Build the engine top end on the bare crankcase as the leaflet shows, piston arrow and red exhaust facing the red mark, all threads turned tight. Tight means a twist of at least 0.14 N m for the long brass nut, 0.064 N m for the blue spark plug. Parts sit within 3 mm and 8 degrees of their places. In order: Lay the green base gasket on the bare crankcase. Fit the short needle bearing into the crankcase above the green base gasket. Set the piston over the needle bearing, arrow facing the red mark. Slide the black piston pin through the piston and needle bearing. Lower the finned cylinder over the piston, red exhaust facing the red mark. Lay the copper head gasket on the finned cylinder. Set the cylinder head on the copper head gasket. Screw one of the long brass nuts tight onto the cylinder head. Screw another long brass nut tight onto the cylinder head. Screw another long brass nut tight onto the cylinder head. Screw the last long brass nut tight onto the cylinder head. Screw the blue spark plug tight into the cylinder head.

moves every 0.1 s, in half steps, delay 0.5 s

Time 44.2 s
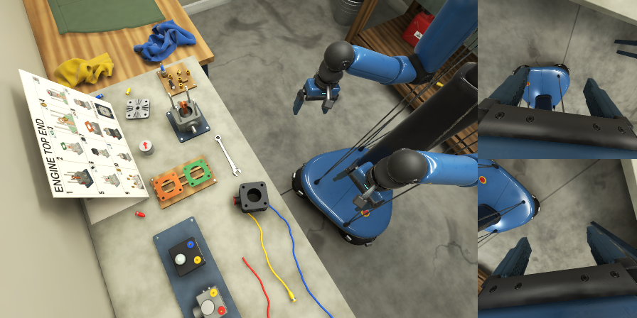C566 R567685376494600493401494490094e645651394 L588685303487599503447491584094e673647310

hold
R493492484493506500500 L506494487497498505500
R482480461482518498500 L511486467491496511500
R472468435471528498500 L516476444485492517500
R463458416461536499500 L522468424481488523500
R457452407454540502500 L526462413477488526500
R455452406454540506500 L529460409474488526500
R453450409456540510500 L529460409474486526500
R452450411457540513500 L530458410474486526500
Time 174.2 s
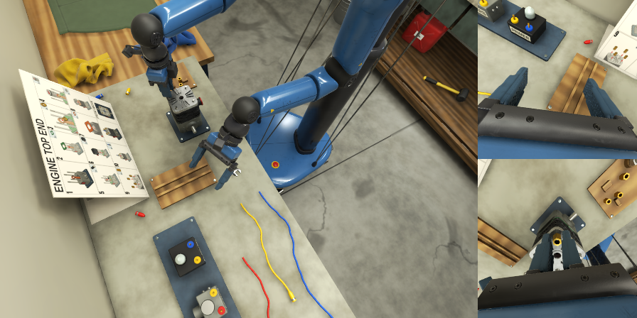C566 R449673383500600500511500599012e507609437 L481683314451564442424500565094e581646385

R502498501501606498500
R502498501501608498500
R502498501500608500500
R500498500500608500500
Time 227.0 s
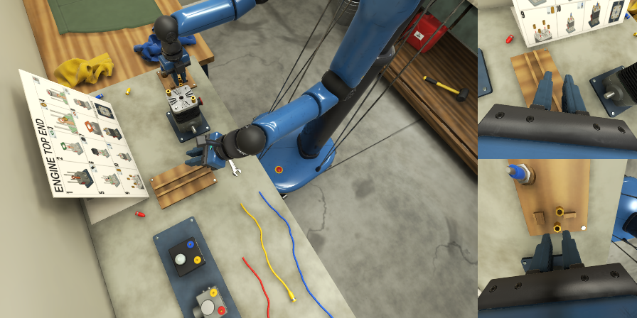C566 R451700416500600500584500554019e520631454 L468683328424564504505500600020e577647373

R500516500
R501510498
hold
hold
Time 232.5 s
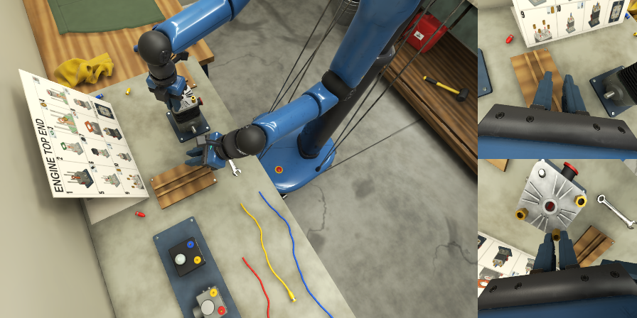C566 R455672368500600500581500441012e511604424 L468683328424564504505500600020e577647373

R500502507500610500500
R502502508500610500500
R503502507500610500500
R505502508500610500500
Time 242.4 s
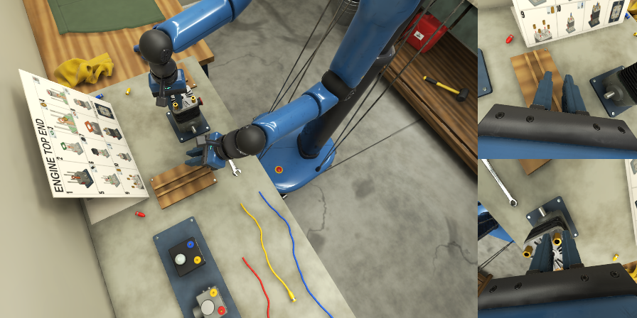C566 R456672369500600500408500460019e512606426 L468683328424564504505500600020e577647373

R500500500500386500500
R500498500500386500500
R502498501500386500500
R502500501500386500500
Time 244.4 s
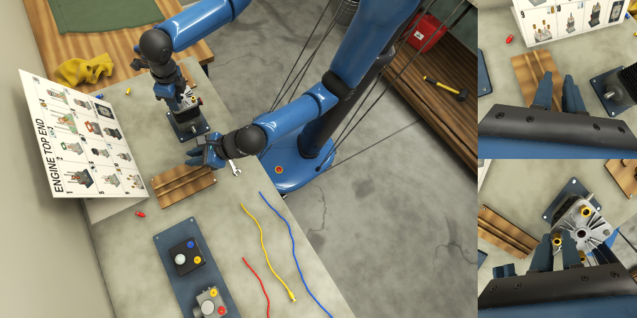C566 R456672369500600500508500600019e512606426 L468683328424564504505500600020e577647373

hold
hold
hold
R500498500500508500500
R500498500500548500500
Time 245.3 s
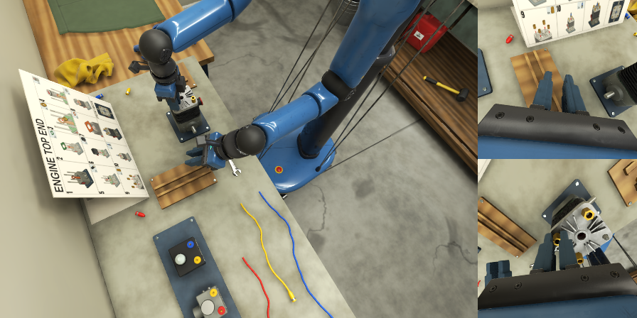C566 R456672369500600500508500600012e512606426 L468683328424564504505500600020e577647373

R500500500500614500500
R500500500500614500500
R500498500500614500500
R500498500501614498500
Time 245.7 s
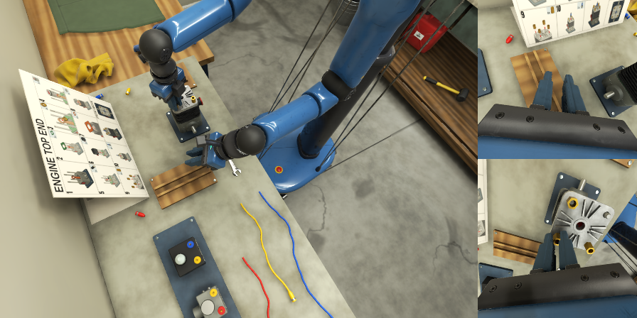C566 R456672369500600500577500564012e512607426 L468683328424564504505500600020e577647373

R500498500501614498500
R500498500500614500500
R500498500500616500500
R500498500500614500500
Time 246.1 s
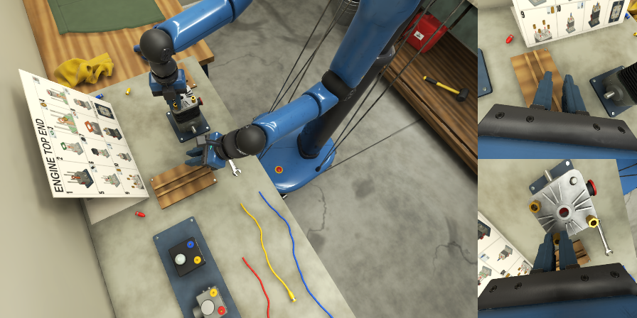C566 R456672369500600500599500483012e513607426 L468683328424564504505500600020e577647373

R500500500500614500500
R500500500500614500500
R500500500501614498500
R500500500501614498500
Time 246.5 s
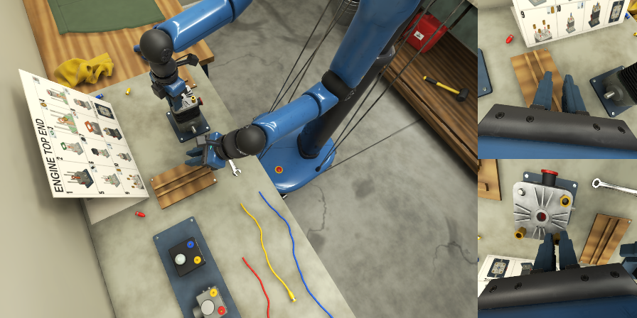C566 R456673369500600500559500419012e513607426 L468683328424564504505500600020e577647373

R500500500500614500500
R500500500500614500500
R500500500500616500500
R500500500500614500500
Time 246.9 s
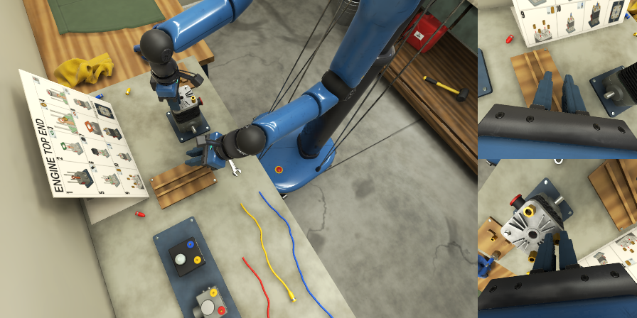C566 R456673369500600500477500403012e512607426 L468683328424564504505500600020e577647373

R500500500501614498500
R500500500501614498500
R500498500500606500500
R500498500500566500500
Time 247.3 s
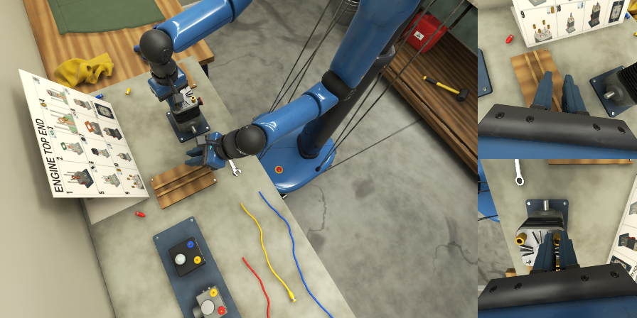C566 R456673369500600500410500456012e512607426 L468683328424564504505500600020e577647373

R500498500500524500500
hold
hold
R500498500500498500510
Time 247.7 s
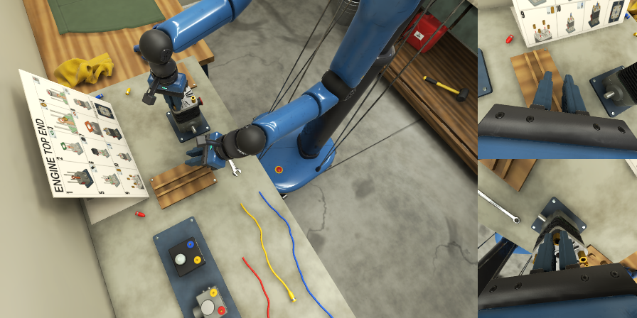C566 R456673369500600500412500548012e512607426 L468683328424564504505500600020e577647373

R500498500500498500507
hold
hold
R502500501500492500500
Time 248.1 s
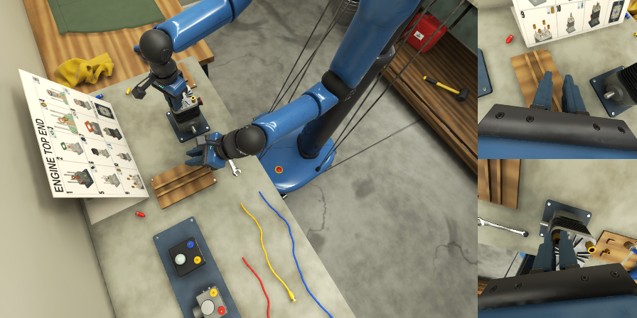C566 R456673369500600500418500557012e512607426 L468683328424564504505500600020e577647373

R502500501500452500500
R502500501500410500500
R500500500500390500500
R500500500500386500500
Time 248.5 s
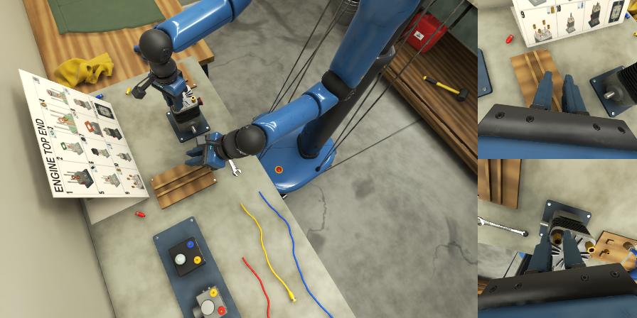C566 R456672369500600500417500556019e512607426 L468683328424564504505500600020e577647373

R500500500500386500500
R502500501500386500500
R500500500500386500500
R500500500500384500500
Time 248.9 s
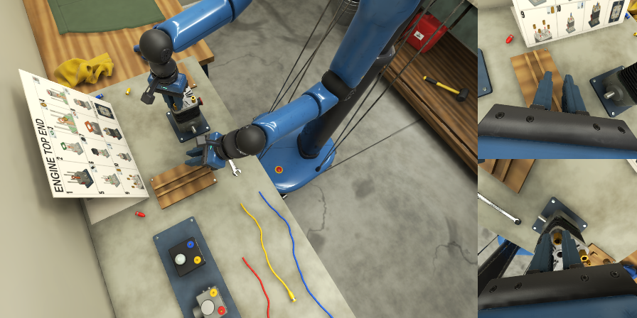C566 R456673369500600500400500491019e512607426 L468683328424564504505500600020e577647373

R500498500500386500500
R502500501500386500500
R502500501498386499500
R500500500498386499500
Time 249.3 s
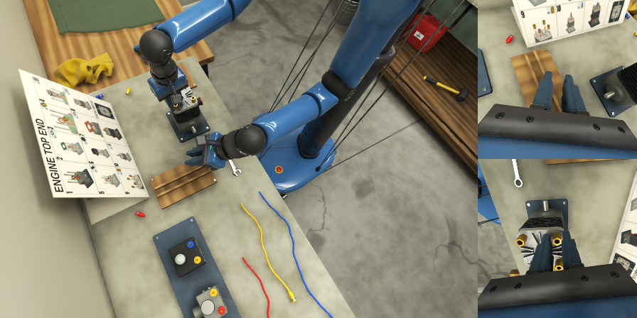C566 R456673369500600500434500425019e512606426 L468683328424564504505500600020e577647373

R499498502500386500500
R500498500499386502500
R500500500499386502500
R500500500500386500500
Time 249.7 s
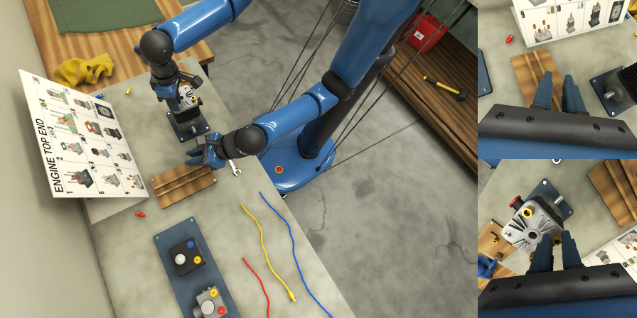C566 R456673369500600500526500403019e512607426 L468683328424564504505500600020e577647373

R500498500500386500500
R500498500500386500500
R502500501500386500500
R500500500500386500500
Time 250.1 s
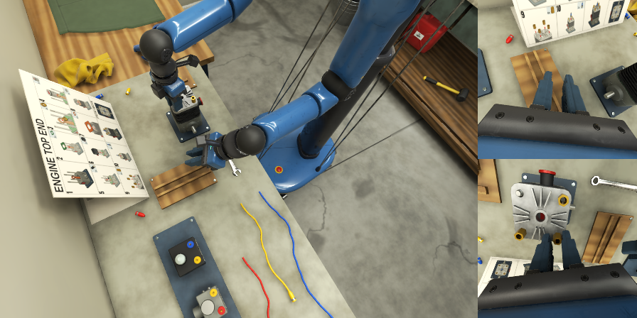C566 R456673369500600500591500458019e513607426 L468683328424564504505500600020e577647373

R500500500499386502500
R500498500499386502500
R502500501500386500500
R500498500500394500500
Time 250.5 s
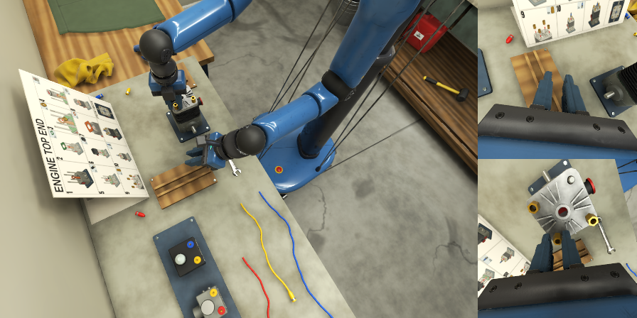C566 R456673369500600500595500532019e512607426 L468683328424564504505500600020e577647373

R500500500500434500500
R500500500500476500500
hold
hold
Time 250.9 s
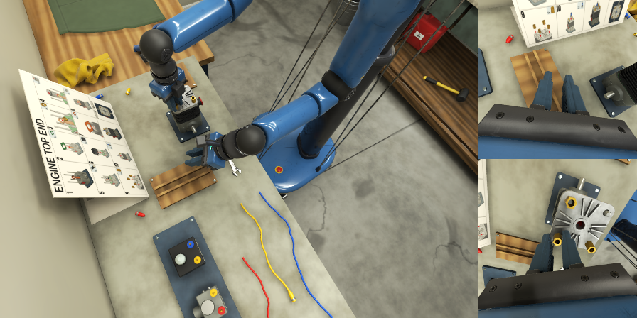C566 R456673369500600500527500596019e512607426 L468683328424564504505500600020e577647373

R502498501500502500488
hold
R500500500500500500500
hold
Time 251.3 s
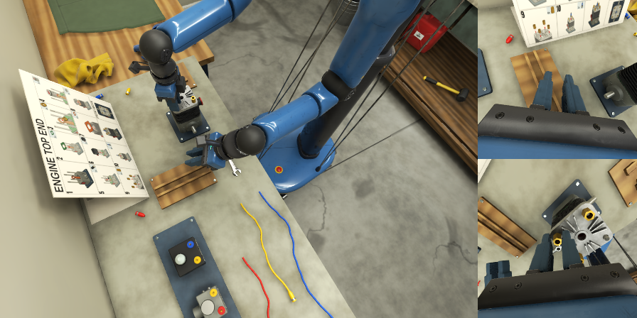C566 R456673369500600500507500600019e512606426 L468683328424564504505500600020e577647373

R500500500500508500500
R500500500500548500500
R500500500500592500500
R500500500500610500500
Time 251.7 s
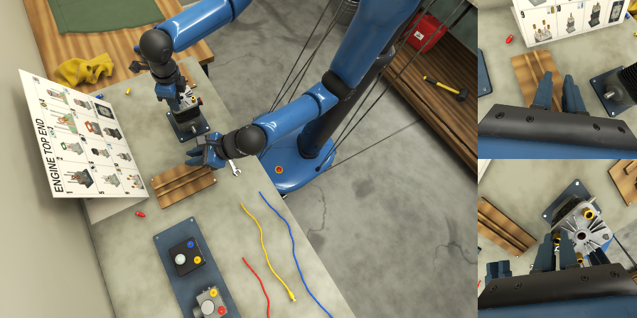C566 R456672369500600500508500600012e512607426 L468683328424564504505500600020e577647373

R500500500500612500500
R500500500500614500500
R500500500500614500500
R500500500500614500500
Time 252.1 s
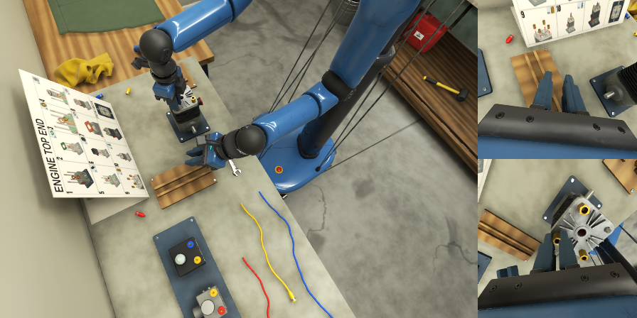C566 R456672369500600500543500590012e512607426 L468683328424564504505500600020e577647373

R500500500501614498500
R500500500501614498500
R500500500500614500500
R500500500500614500500
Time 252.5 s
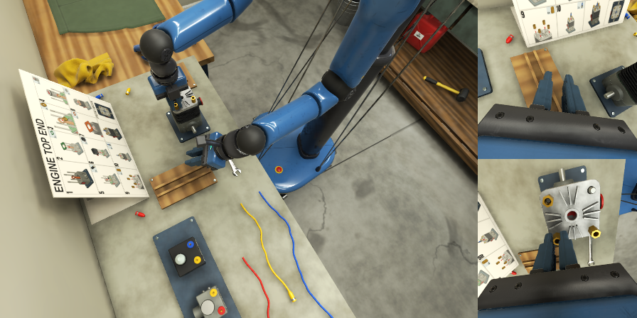C566 R456673369500600500597500526012e513607426 L468683328424564504505500600020e577647373

R500500500500616500500
R500500500500616500500
R500500500500614500500
R500500500501614498500
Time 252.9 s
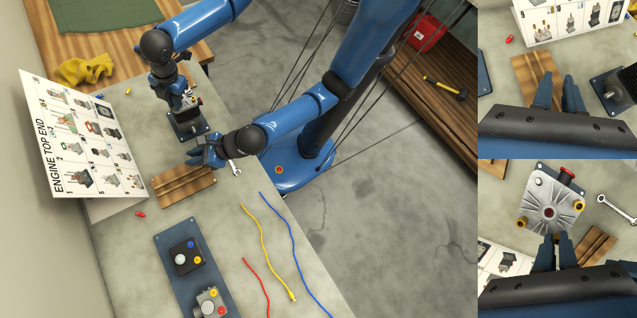C566 R456673369500600500582500443012e513607426 L468683328424564504505500600020e577647373

R500500500501614498500
R500500500500614500500
R500500500500614500500
R500500500500614500500
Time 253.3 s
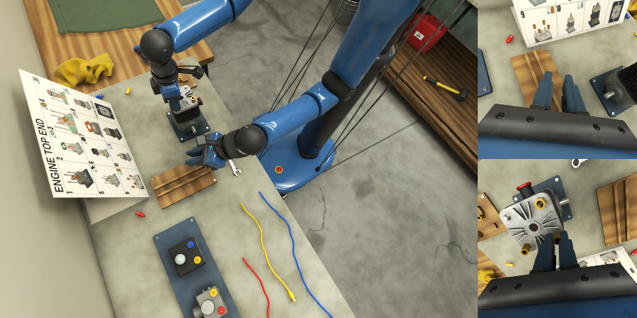C566 R456673369500600500508500400012e513607426 L468683328424564504505500600020e577647373

R500500500500614500500
R500500500500614500500
R500500500500614500500
R500500500501614498500
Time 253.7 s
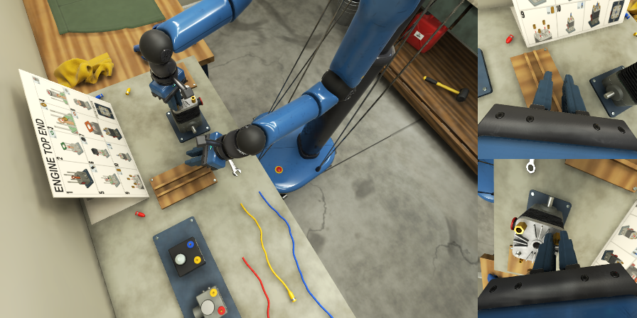C566 R456673369500600500422500437012e512607426 L468683328424564504505500600020e577647373

R500500500501606498500
R500500500500566500500
R500500500500524500500
hold
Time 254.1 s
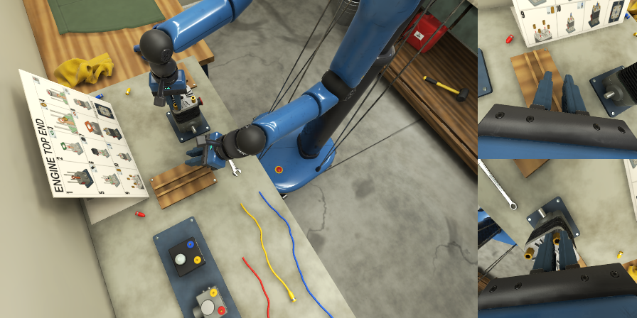C566 R456673369500600500400500508012e512607426 L468683328424564504505500600020e577647373

hold
R500500500500498500510
R500500500500498500507
hold
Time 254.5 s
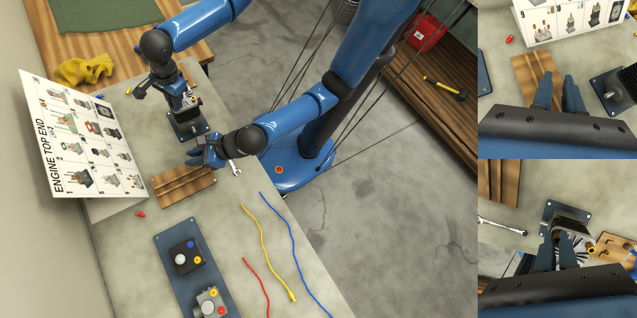C566 R456673369500600500418500557012e512607426 L468683328424564504505500600020e577647373

hold
hold
hold
R500500500500492500500
R500500500500452500500
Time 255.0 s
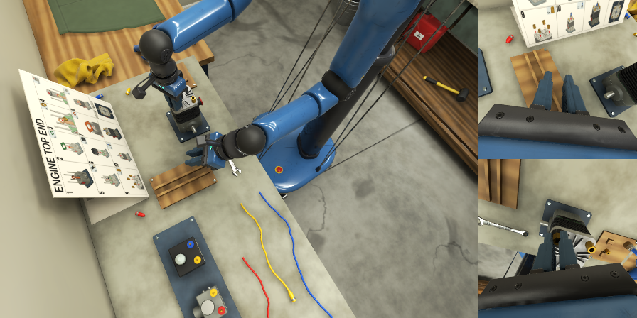C566 R456673369500600500417500556012e512607426 L468683328424564504505500600020e577647373

R502498501500410500500
R502498501500390500500
R500500500500386500500
R500500500500386500500
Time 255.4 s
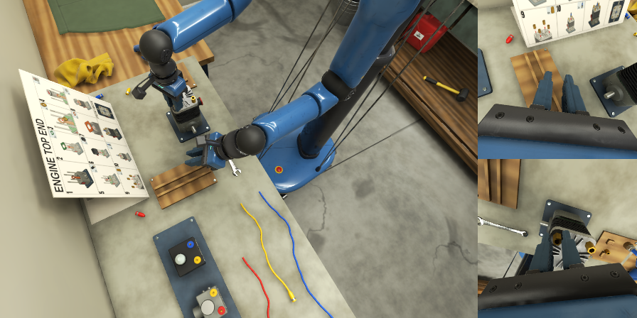C566 R456673369500600500417500555019e512607426 L468683328424564504505500600020e577647373

R500500500500386500500
R500500500500386500500
R500498500498386499500
R502498501498386499500
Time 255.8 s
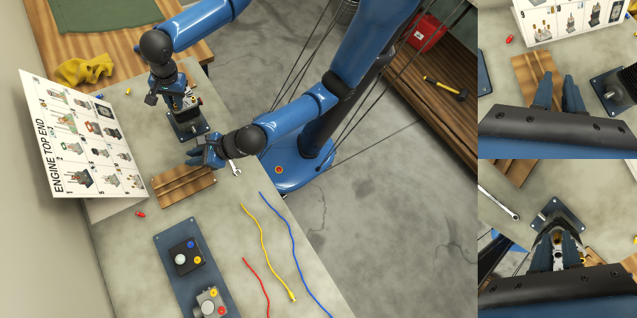C566 R456673369500600500400500491019e512606426 L468683328424564504505500600020e577647373

R502500501500386500500
R500500500499386502500
R500500500499386502500
R502500501500386500500
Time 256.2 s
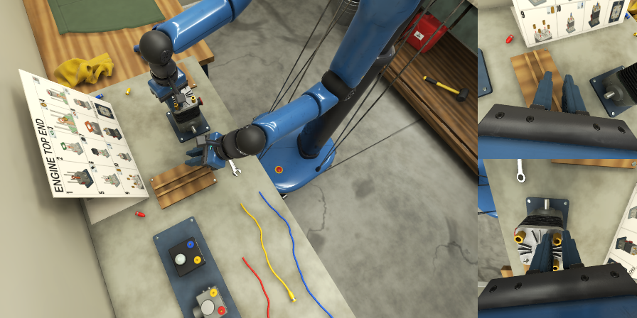C566 R456673369500600500452500412019e512606425 L468683328424564504505500600020e577647373

R500498500500386500500
R500498500500386500500
R500500500500386500500
R500500500500386500500
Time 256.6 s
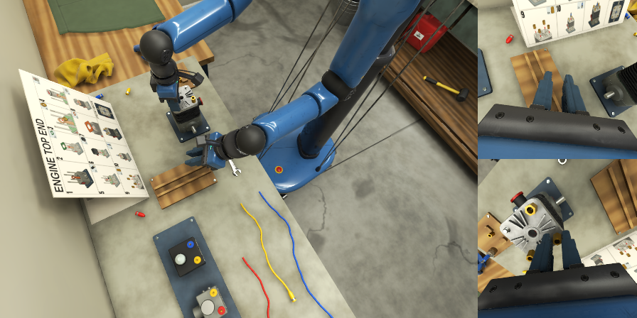C566 R456673369499600500536500407019e513607426 L468683328424564504505500600020e577647373

R500498500500386500500
R500498500500386500500
R500500500500386500500
R500500500499386502500
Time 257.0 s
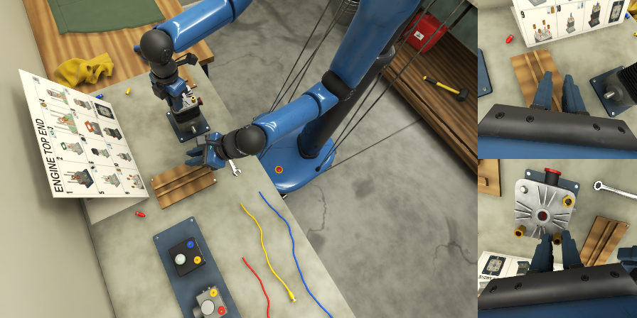C566 R456673369500600500591500458019e513607426 L468683328424564504505500600020e577647373

R502500501499386502500
R502500501500386500500
R500498500500394500500
R500498500500434500500
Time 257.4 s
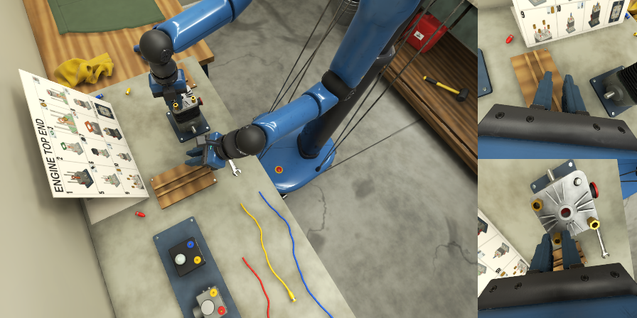C566 R456673369500600500591500542019e512606426 L468683328424564504505500600020e577647373

hold
R500500500500496500500
hold
hold
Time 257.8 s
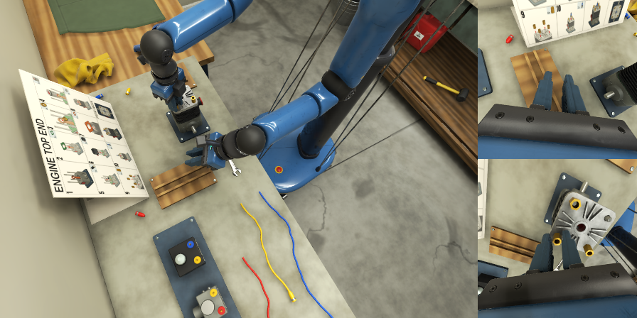C566 R456673369500600500518500598019e512607426 L468683328424564504505500600020e577647373

R500500500500500500488
hold
hold
hold
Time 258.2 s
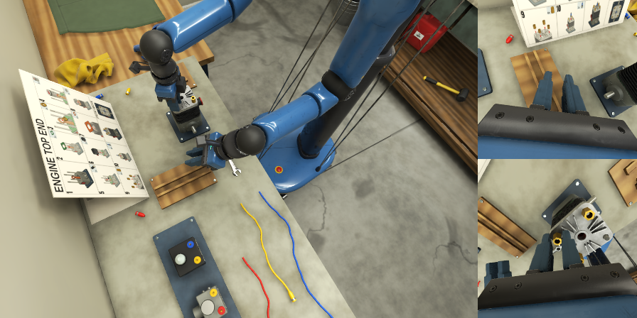C566 R456673369500600500507500600019e512607426 L468683328424564504505500600020e577647373

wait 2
R500498500500508500500
R500498500500546500500
R500500500500588500500
R500500500500606500500
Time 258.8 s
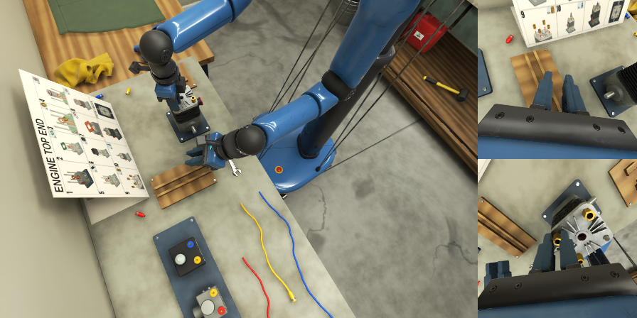C566 R456673369500600500507500600012e512606426 L468683328424564504505500600020e577647373

R500500500500608500500
R500500500500608500500
R500498500500608500500
R500498500500608500500
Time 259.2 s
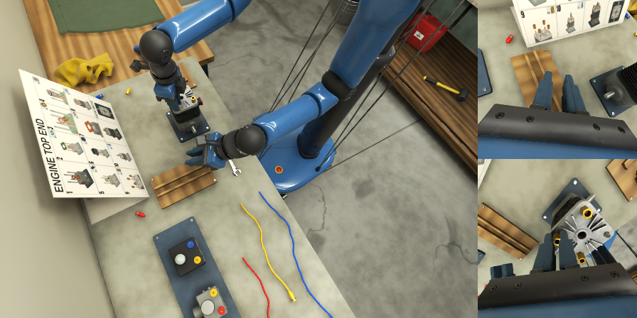C566 R456673369500600500541500591012e512607426 L468683328424564504505500600020e577647373

R500498500500608500500
R500498500500608500500
R500500500500608500500
R500500500500610500500
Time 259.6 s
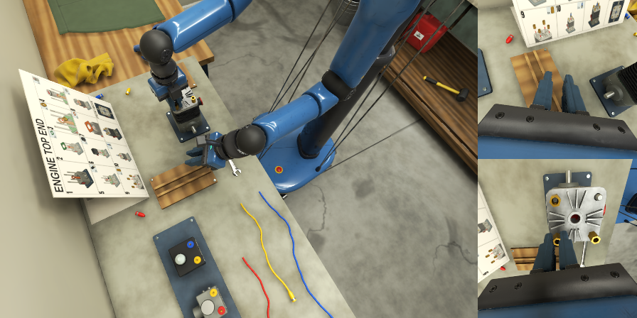C566 R456673369500600500591500541012e512607426 L468683328424564504505500600020e577647373

R500500500500610500500
R500500500501608498500
R500500500501608498500
R500500500500608500500
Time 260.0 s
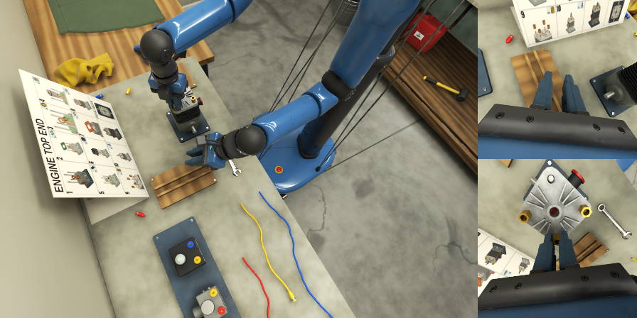C566 R456673369500600500592500461012e513607426 L468683328424564504505500600020e577647373

R500500500500608500500
R500500500500608500500
R500500500500610500500
R500500500500610500500
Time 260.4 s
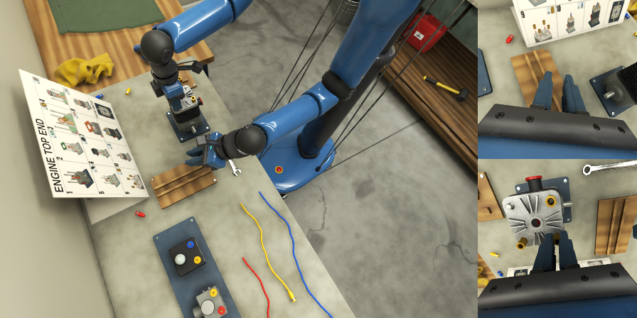C566 R456673369500600500533500406012e512607426 L468683328424564504505500600020e577647373

R500500500500604500500
R500500500500564500500
R500500500500524500500
hold
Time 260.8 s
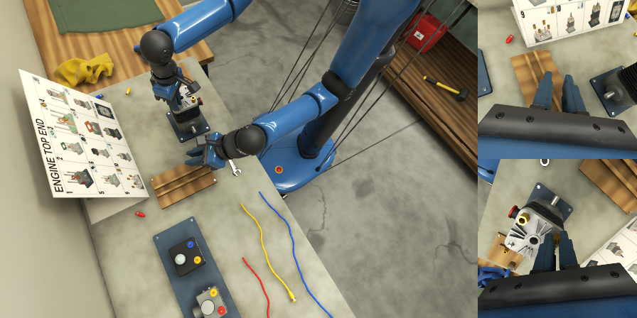C566 R456673369500600500454500411012e512607426 L468683328424564504505500600020e577647373

hold
R500498500500500500510
R500498500500500500505
hold
